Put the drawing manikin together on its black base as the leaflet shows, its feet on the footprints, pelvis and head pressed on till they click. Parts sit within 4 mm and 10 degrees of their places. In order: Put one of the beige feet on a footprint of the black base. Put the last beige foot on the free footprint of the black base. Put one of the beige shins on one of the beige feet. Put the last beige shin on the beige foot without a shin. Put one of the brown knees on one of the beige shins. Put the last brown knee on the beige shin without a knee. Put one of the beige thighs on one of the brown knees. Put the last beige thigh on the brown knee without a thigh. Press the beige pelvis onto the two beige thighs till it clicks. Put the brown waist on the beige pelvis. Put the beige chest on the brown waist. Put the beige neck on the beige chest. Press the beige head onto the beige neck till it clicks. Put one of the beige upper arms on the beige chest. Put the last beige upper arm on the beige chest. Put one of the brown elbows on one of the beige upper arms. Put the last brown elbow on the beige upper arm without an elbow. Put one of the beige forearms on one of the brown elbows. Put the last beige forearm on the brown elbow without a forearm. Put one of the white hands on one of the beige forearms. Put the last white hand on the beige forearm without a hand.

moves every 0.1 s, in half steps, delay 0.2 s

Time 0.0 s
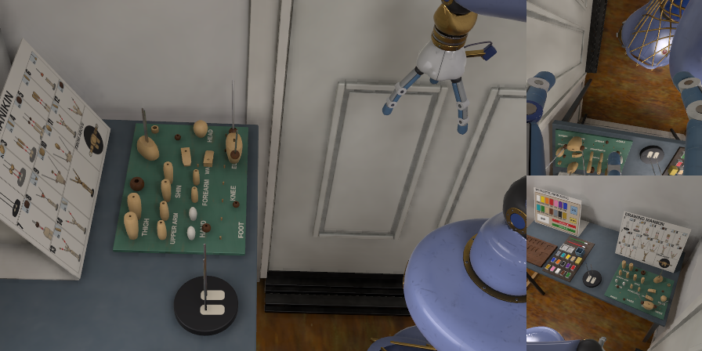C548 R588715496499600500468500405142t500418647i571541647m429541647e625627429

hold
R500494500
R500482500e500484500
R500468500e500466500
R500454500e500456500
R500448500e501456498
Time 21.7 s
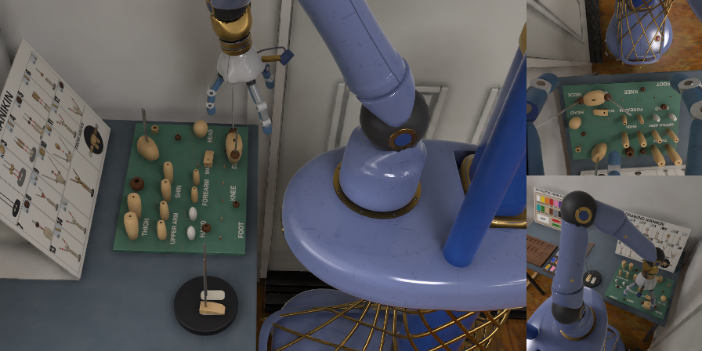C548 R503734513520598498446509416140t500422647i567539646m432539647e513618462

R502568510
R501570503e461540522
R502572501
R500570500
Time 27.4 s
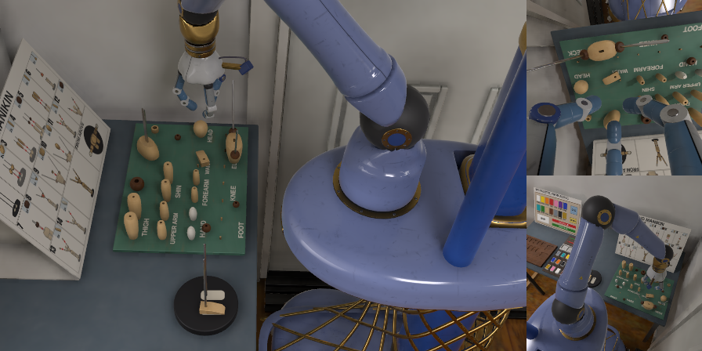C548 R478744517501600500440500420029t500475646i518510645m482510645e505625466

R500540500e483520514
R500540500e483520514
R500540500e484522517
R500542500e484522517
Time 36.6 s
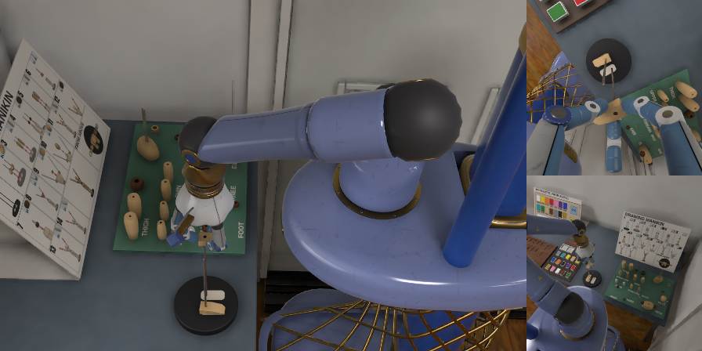C548 R485736428499600507446493584021t500483646i516510647m482510649e548631395

R500532500
R500548500t500499501i503500500
R499560502i505501500e465528486
R500566500t500499501i505500499e462534482
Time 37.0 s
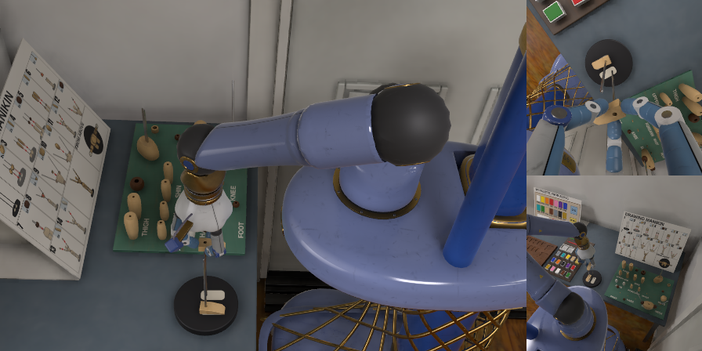C548 R484742428499600506446494584020t500483646i515509647m482510649e544634394

R500566500i502501500e460536486
R500564500t500502499i499500500
R500550500t500504498
R501532498
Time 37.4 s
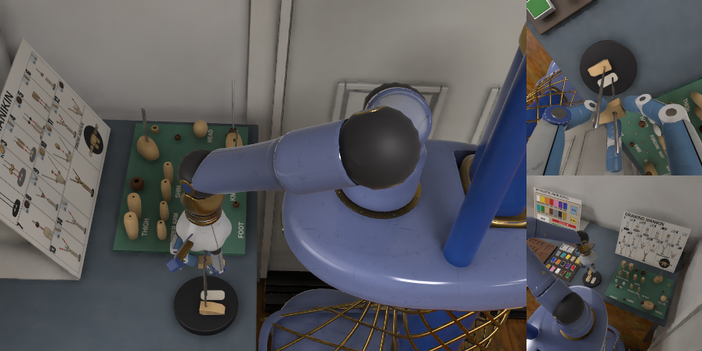C548 R484756428500600507446494584024t500481648i519510646m483510649e536641390

R500514500500500500500
hold
R500500500
hold
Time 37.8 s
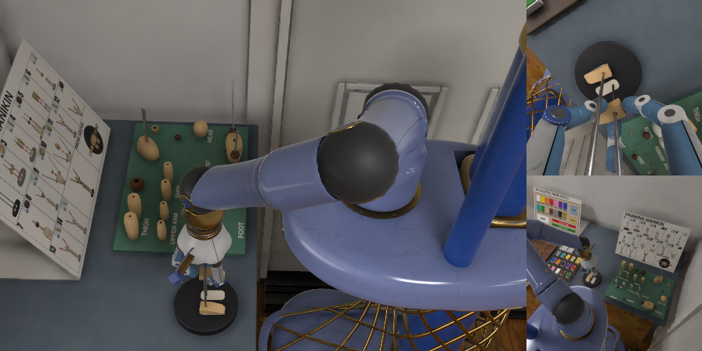C548 R484762428500600507446494584022t500482647i517509646m484510649e533644390

Rt500501500m502497499
Rt500501500m501499500
Rt500499500m499500500
Rt500499500i501501500m499501500
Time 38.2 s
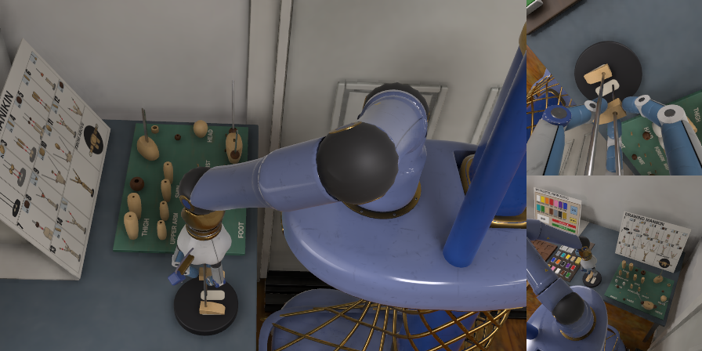C548 R484762428500600507446494584023t500482647i517509646m483510649e533644390

Rt500498500i502501500m498501500
Rt500497500i503502500m498501500
Rt500495499i506503500m494503499
Rt500495499i505503500m494503498
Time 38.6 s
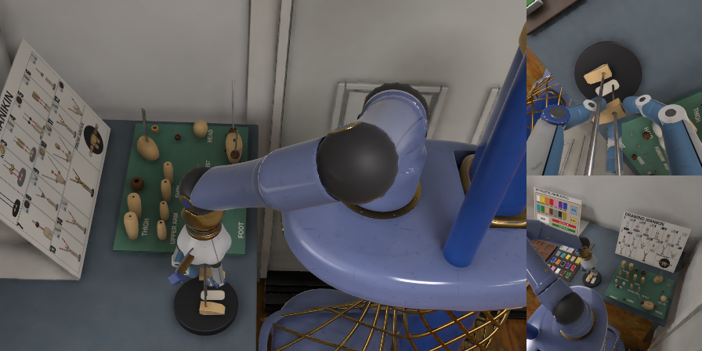C548 R484762428499600507446494584027t500479647i519510646m481511649e533644390

Ri502502500m496502498
R500496500m499500499
R500478500i499500500
R500456500
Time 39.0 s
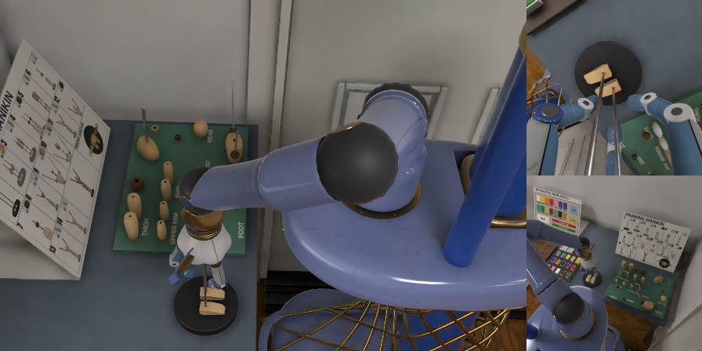C548 R484762428499600507446494584037t500475646i523513646m477514647e534643390

R502428501e541462512
R500408500e554456516
R501394503m501500499e559452520
R498398510501498498500e548458524
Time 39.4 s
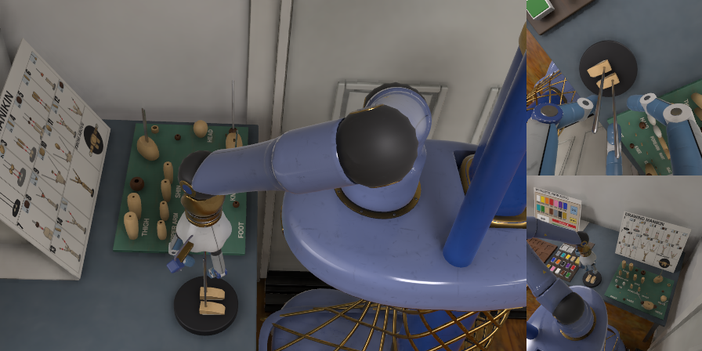C548 R484748428499600506446494584036t500475646i522513646m477513647e541635393

R487432538501492498500
R476474571499486497500
R469512591499484497500
R469534596498482499500e406500542
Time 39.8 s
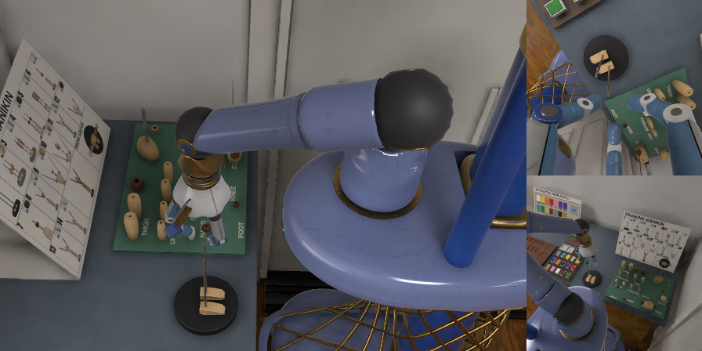C548 R482734436499600506442495581035t500475646i522513646m478513646e543628400

R469544596498480499500e400510544
R469546596498480499500e401516553
R469544596498482499500e404520559
R469544596499482502500e411524565
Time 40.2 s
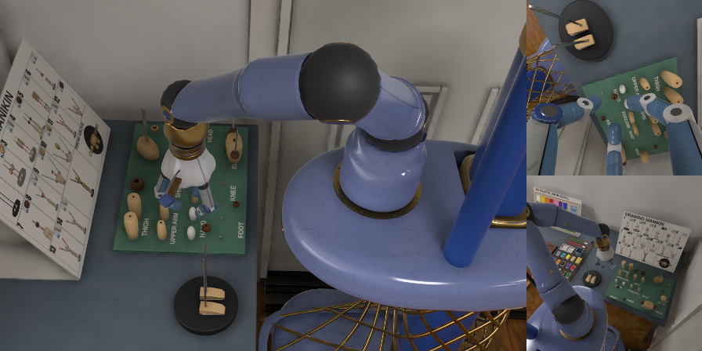C548 R475742456500600504431497572035t500475646i522513646m478513646e522629409

R469544596499480502500e414530568
R469544596497480501500e421536571
R469544596497480501500e425540576
R469544596497482501500
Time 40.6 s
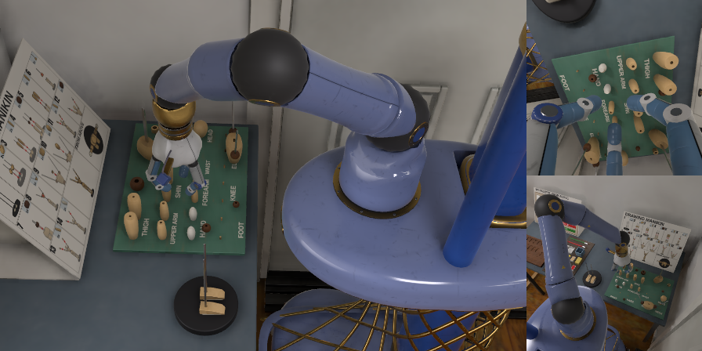C548 R468752476500600502421499562035t500475646i522513646m478513646e503636424

R470544594500482500500
R471540586500484500500
R478530567499486502500
R485520546499490502500
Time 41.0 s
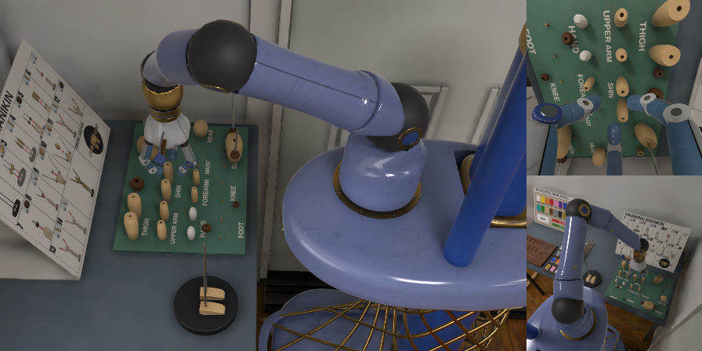C548 R461761495501600500414501551035t500475646i522513646m478513646e490646440

R494510523
Re496508500
hold
hold
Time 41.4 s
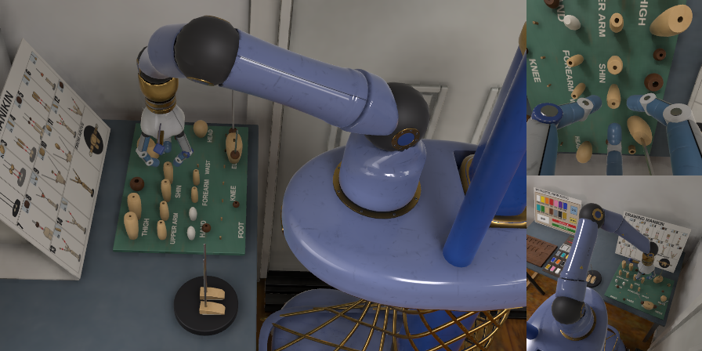C548 R459764501500600500412500547035t500475646i522513646m478513646e487649445

hold
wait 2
R498498499
hold
hold
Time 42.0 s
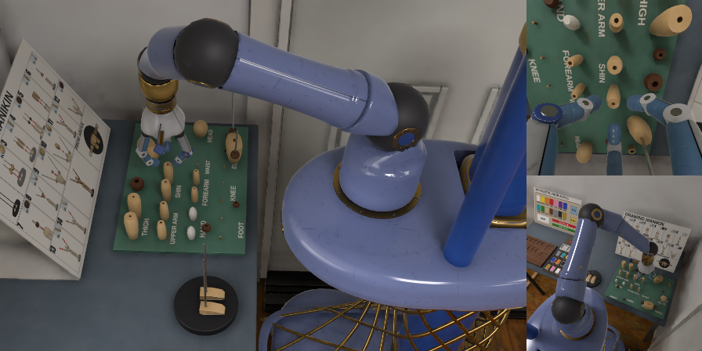C548 R459764501500600500412500548035t500475646i522513646m478513646e487649445

hold
R502514501t500504500i496498500m503498500
R502526501
R502528501t500504500i496498500
R502522501t500504500i496498500m503498500
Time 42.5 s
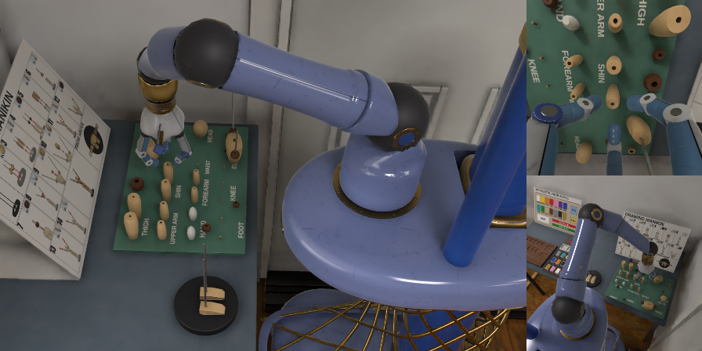C548 R459766501500600500412500548032t500476646i521512646m479512646e486651445

R502512501t500504500i496498500m503498500
R500504500t500504500i496497500m503498500
Rt500504500i496497500m503498500
Rt500504500i496497500m503498500
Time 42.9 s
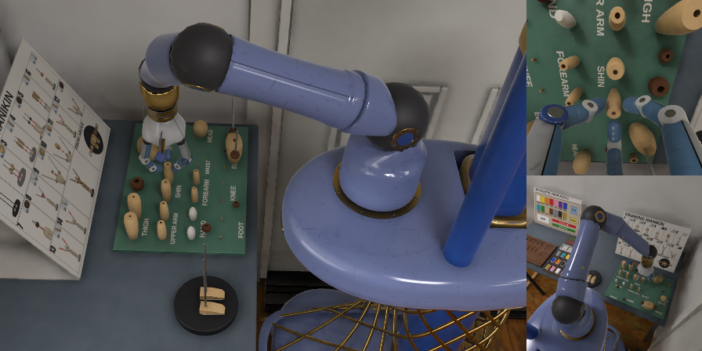C548 R460770501500600500412500548022t500481646i516510646m483510646e485652446

Rt500504500i496498500m503498500
Rt500502500i496497500m504498500
Rt500502499i496498498m503498499
Rt500507496i490494494m509495495
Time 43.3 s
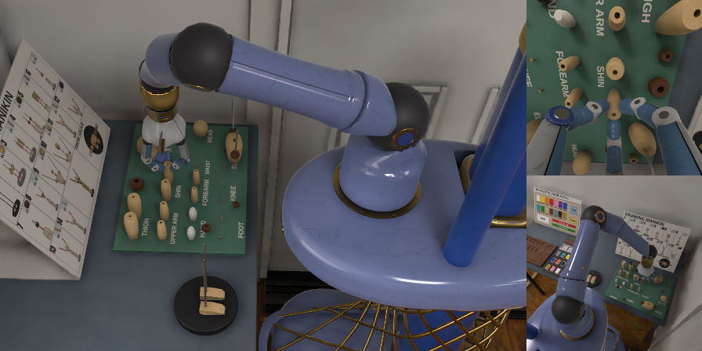C548 R460770501500600500412500548015t500485647i513507647m485509647e485652446

Rt500512494i485491490m514492491
Rt500513494i484491490m515491491
Rt500512494i485491491
hold
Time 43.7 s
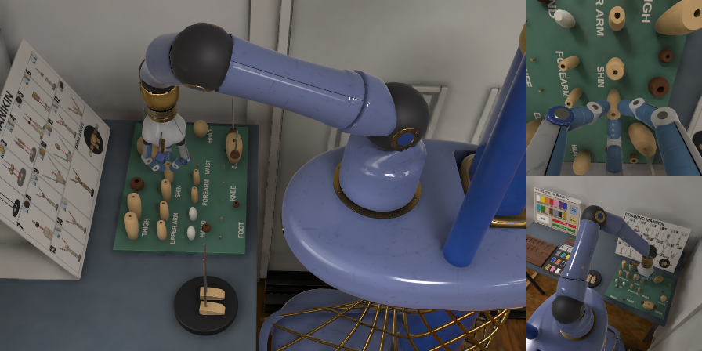C548 R460770501500600500412500548012t500486646i511507646m487508646e485652446

R500496500
R500482500i486491491
R500462500
R501438498
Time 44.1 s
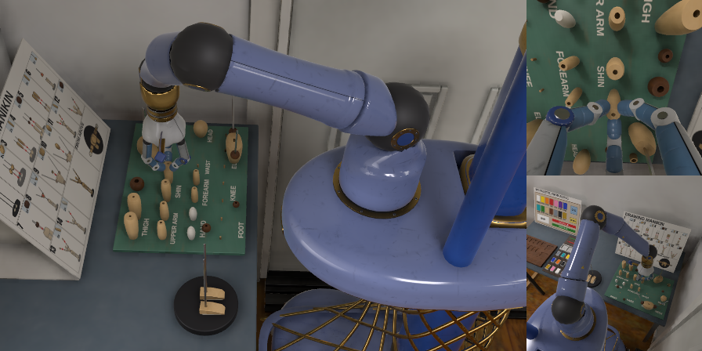C548 R460769501500600500412500547012t500486646i511507646m487508646e486651446

R503420495e529456476
R509416471500496500500e540448461
R516420446500490500500e550442448
R523432422501486498500
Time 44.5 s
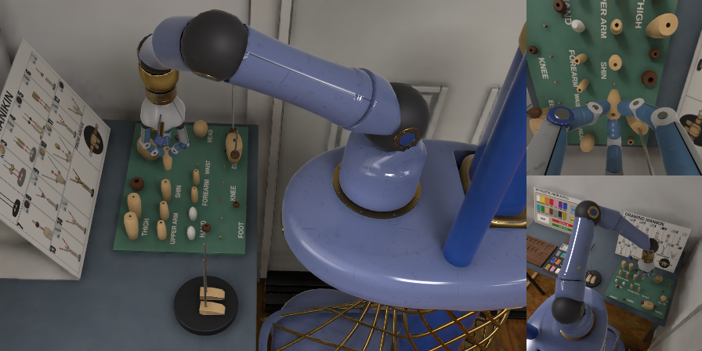C548 R460753499499600500411499546012t500486646i511507646m487508646e492642441

R526448411499482497500
R528458405499480497500
R529460403501480498500i487490491e575456442
R530460401501482498500e579462444
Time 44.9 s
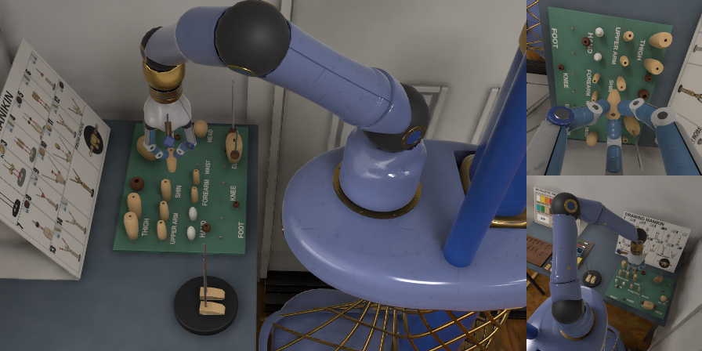C548 R465741482499600500406499535012t500486646i511507646m487508646e506629430

R528462401499482497500e580466451
R528462401499480497500e582468461
R530462401501480498500e586470467
R530462401501482498500e585472473
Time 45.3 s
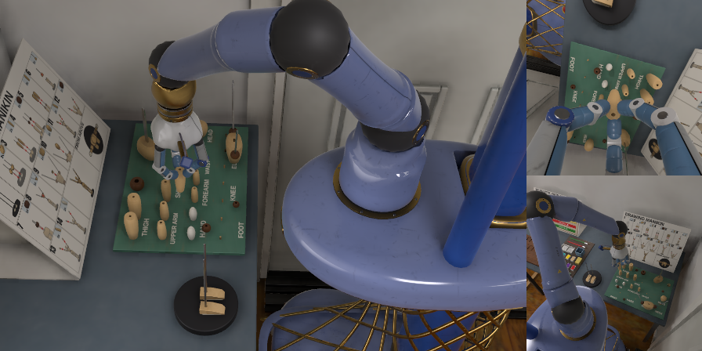C548 R472733461499600501403499522012t500486646i511506646m487508646e523622420

R527462402499482497500e583478479
R526462404499482497500e578482483
R526462404500480500500e577486487
R527466407500478500500
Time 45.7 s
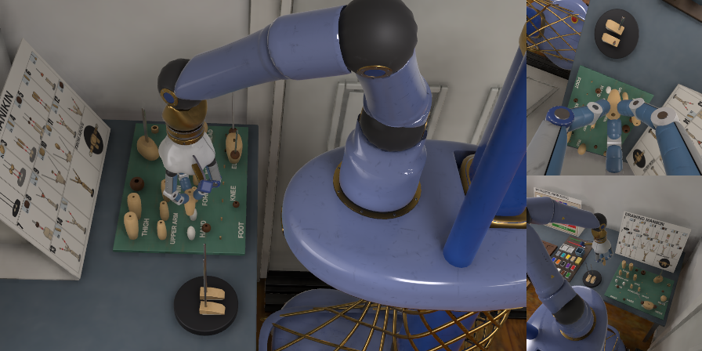C548 R478725441500600502400500509012t500486646i511506646m487508646e542616415

R526474415501480498500
R519490434499488497500
R511504457
R505506480498498499500
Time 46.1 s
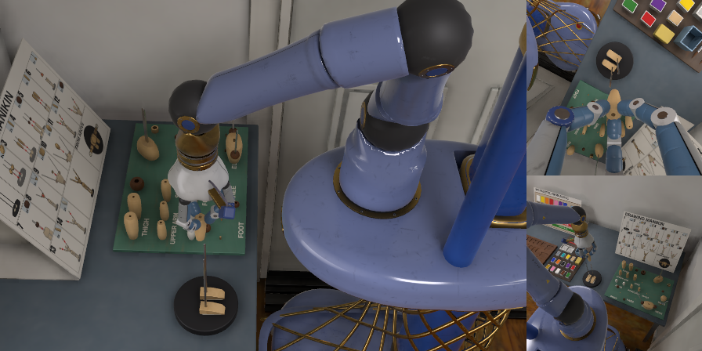C548 R484719423500600503400500496012t500486646i511506646m487508646e554615413

Rt500513493i488489491m513491492
R501500498
R500500500
hold
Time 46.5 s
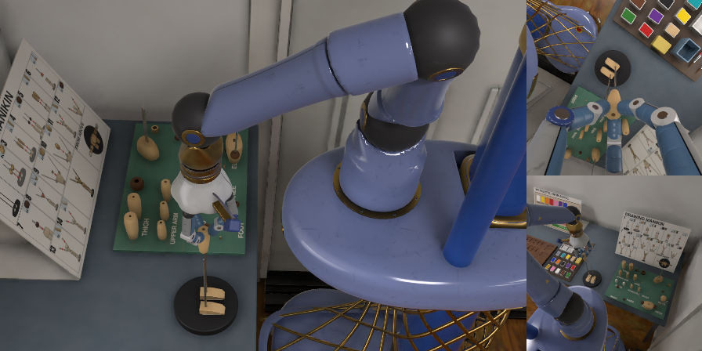C548 R485720421500600502400500495012t500486646i511506646m487507646e554615413

hold
hold
R498516499501500498500
R496530498502500496500
R496530498
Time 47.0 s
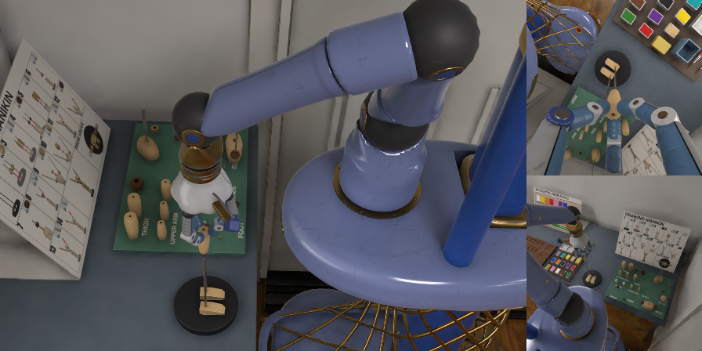C548 R484721421500600502400501495012t500486646i511506646m487507646e553616412

R500522500
R502522501e491510487
R499528502
R498544499
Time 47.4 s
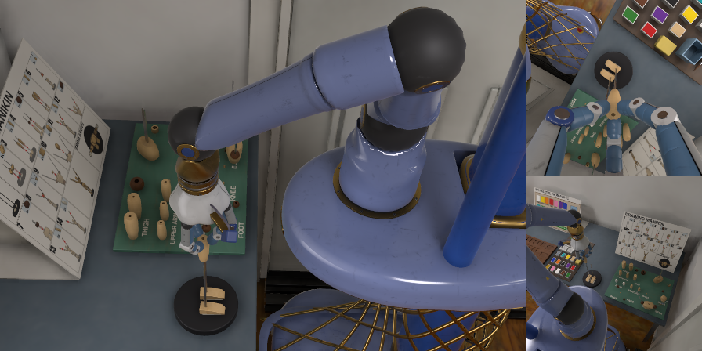C548 R484727420502600503400502495012t500486646i511506646m487507646e550618409

R499560502
R499568502
R500570500e461532475
R500570500e461534475
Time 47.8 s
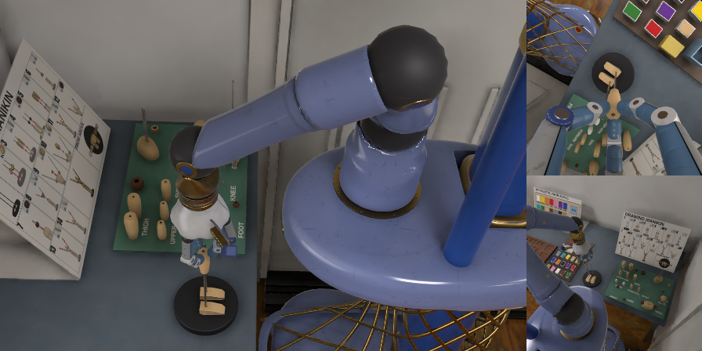C548 R484739420502600503400502495012t500485646i512506646m487507645e543623405

R499570502e458534481
R499568502e457534484
R499564502
R500550500i487491492m512491493
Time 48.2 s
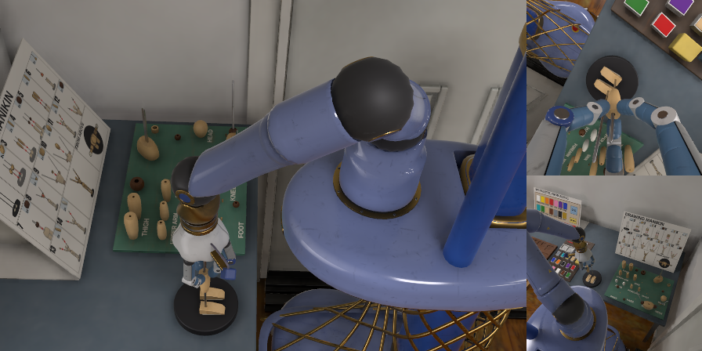C548 R484754420502600503400502495012t500485646i512505646m487507645e534631400

R500534500
R499516502
hold
hold
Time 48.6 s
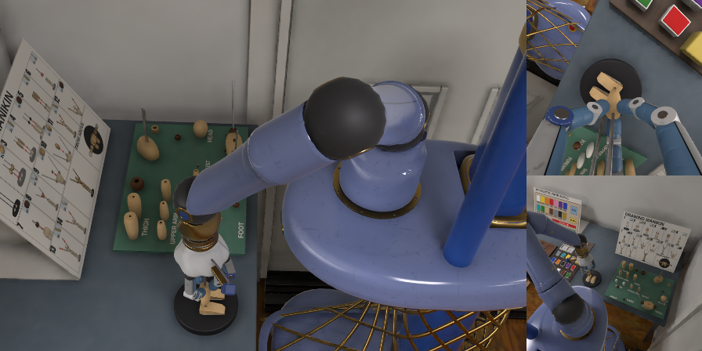C548 R484762420502600503400502495012t500485646i512506646m487507646e529635399

hold
R500500500t500507497i494495497m506495497
R500502500t500501500i499500500m501500500
Rt500499500i501500500m499500500
Rt500498500i501501500m499501500
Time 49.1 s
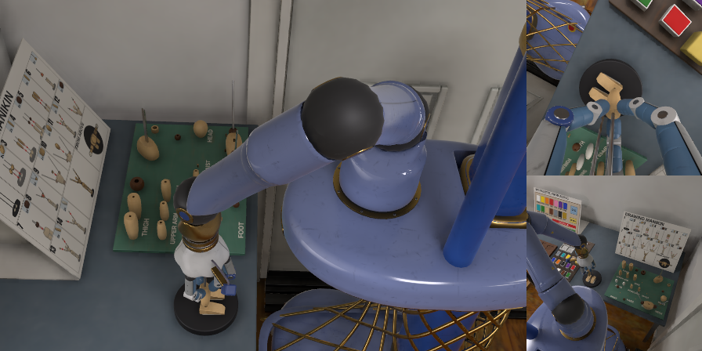C548 R484763420502600502400502495014t500485647i512506646m487507646e528635399

Rt500498499i502501499m498501499
Rt500498499i502501499m498501499
hold
R500496500t500498500i504502500m498501500
R500478500t500494501i507505501m495503501
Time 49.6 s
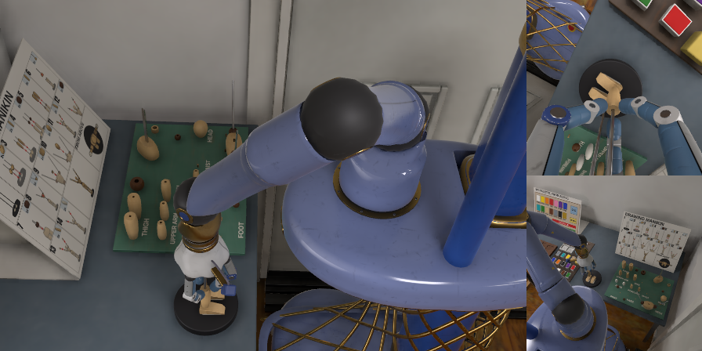C548 R484763420502600502400502495019t500482646i514507646m484509645e528635399

R500454500m495503501
R500428500m496503501e550462512
R502410501t500498500e561456517
R502398501e563452525
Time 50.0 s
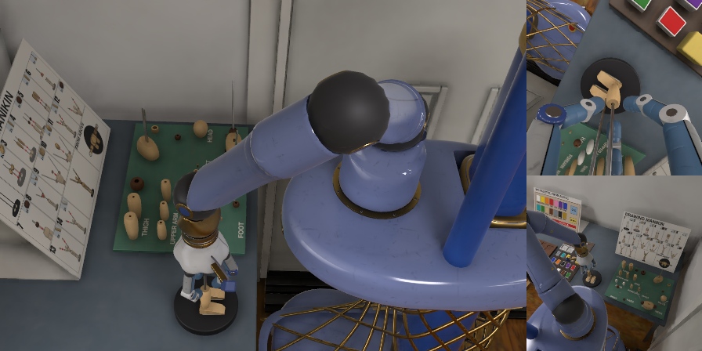C548 R484756420502600502400502495031t500476647i521511646m480511646e534630401

R498400508e556454532
R489428534m499500500
R479464565
R470502585501502498500
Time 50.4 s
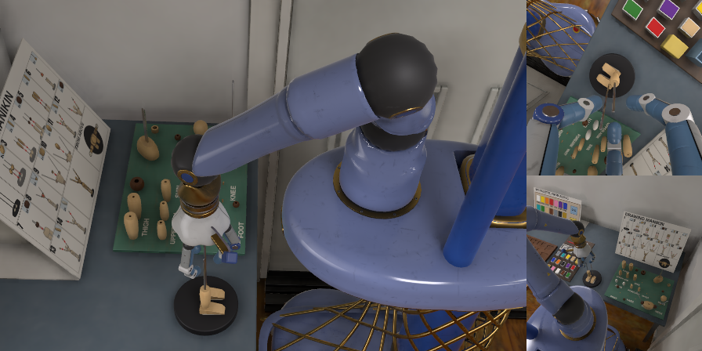C548 R484736422501600502400501495034t500475647i522512647m479512646e544620408

R467528591500502500500e427514519
R468540593e418522520
R467542595e417524528
R468542593499500502500e415526536
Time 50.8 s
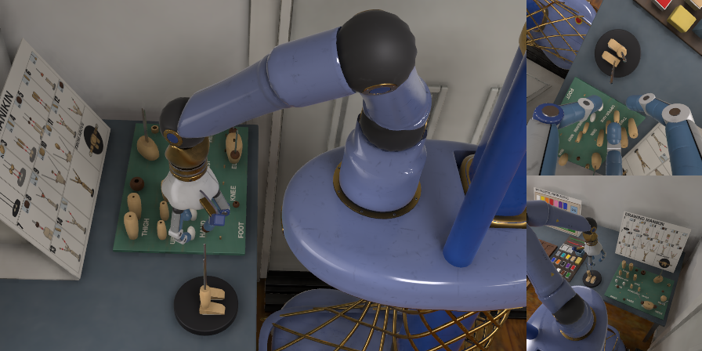C548 R477737439502600502400502496034t500475647i522512647m478512646e530622413

R469542596e417530541
R470540594e422532545
R470540594499502502500e424536551
R468542593
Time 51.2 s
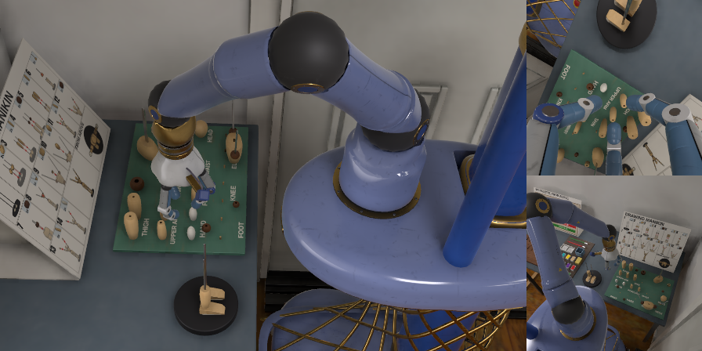C548 R470747459501600501400501496034t500475647i522512647m478512646e512629421

R468542593
R470542590
R472542580
R480540557
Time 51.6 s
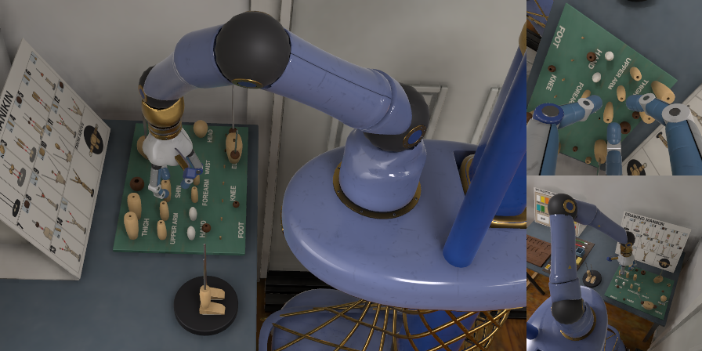C548 R463756479501600500400501497034t500475647i522512647m478512646e497637433

R488534530e475530521
R495520511
hold
hold
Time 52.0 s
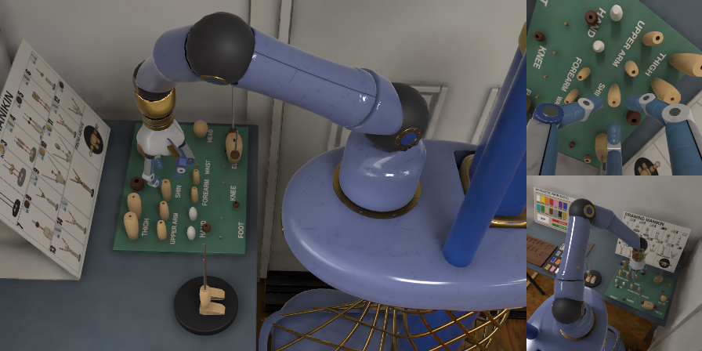C548 R460764489501600500400501497034t500475647i522512647m478512646e491644440

R500498500499500502500
hold
hold
R503512499t500503500i497499500m502499500
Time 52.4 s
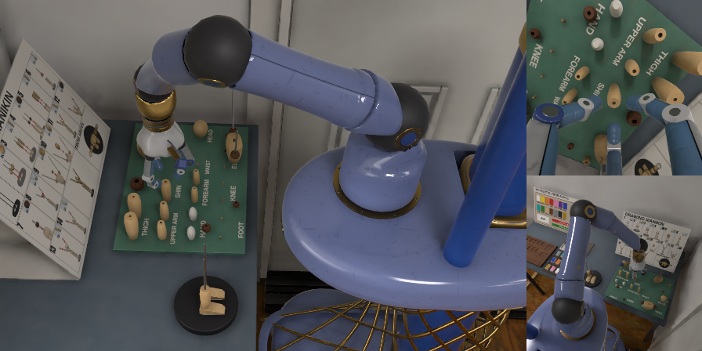C548 R459764489500600500400500497034t500475647i522512647m478512646e491644440

R503526499500502500500t500505500i496498500m504498500
R502528501t500505500i496498500
R500522500t500505500i496497500m504498500
R500512500t500505500i496497500m504498500
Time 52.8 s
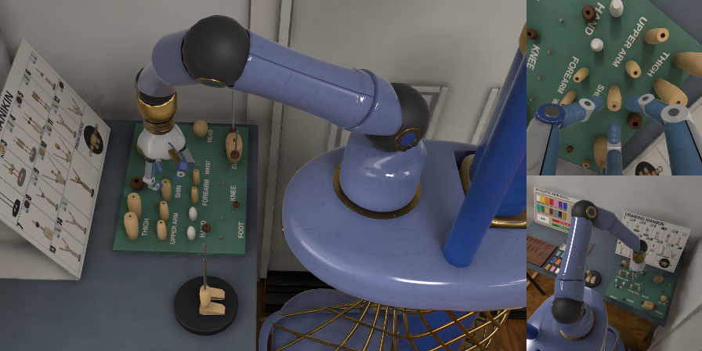C548 R460768489500600500400500498028t500478647i519511647m480511646e489646441

Rt500505500i496497500m504498500
Rt500505500i495498500m504498500
Rt500505500i495498500m504498500
Rt500505500i495497500m504497500
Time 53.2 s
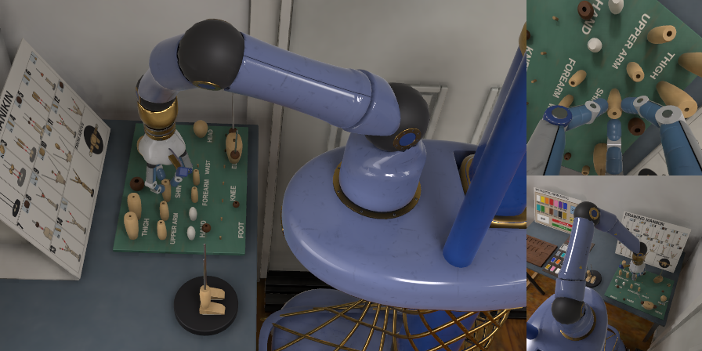C548 R460770489500600500400500498018t500484647i515508647m485509647e489647442

Rt500503498i495497497m505497497
Rt500507495i489493493m511494493
Rt500512493i484490489m516491490
Rt500513493
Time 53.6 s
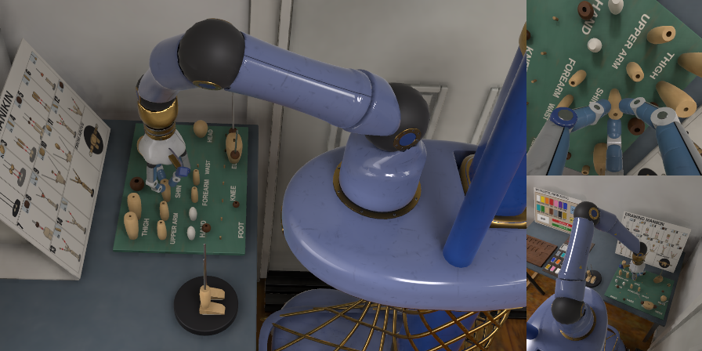C548 R460770489500600500400500498014t500486647i513507647m486508647e489647442

Ri484492490
R500496500t500512494
R500482500m515491491
R501462498i484493491
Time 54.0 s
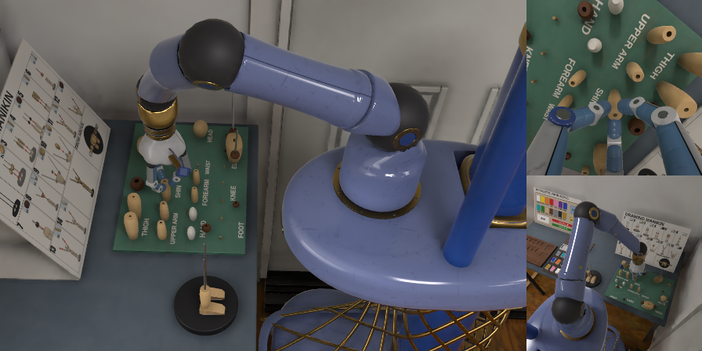C548 R460770489500600500400500498012t500487646i512506646m487508646e489647442

R503438493e526464477
R508422482e539454467
R516422457500504500500
R526430433500506500500
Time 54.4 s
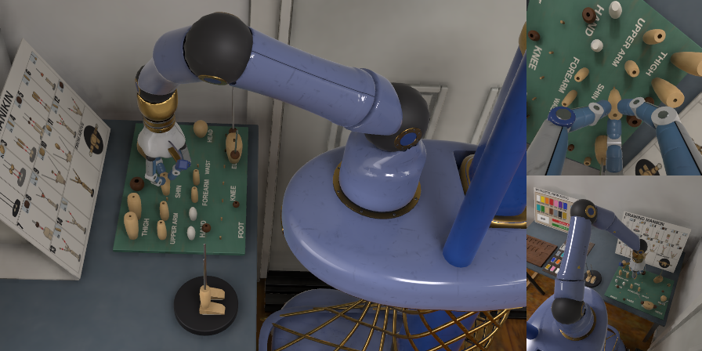C548 R460760488500600500400500498012t500487646i512506646m487508646e494639437

R533440418502508501500
R536446413500508500500e577454438
R536450408501508498500
R536450408501508498500
